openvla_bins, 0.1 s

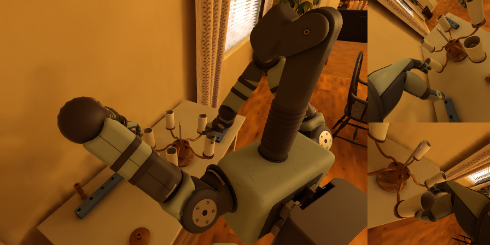R 130 74 947, 0 80 61, -24 -59 77, 45, tips 13 8 105, 20 67 105, 5 66 106, -9 36 47. L -216 72 836, 2 81 59, -27 57 -77, 63, tips 13 -1 105, 20 -77 105, 5 -77 105, -8 -34 55. Base. Camera 1642, -2 -80 -60

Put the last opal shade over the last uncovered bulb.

128 130 129 128 128 128 98 128 128 128 128 128 128 128 128 128 128 128 128 128 128 128 128 128 128 201 128 128 128 128 128 128 128 128 128 128 128 128 128 128 128
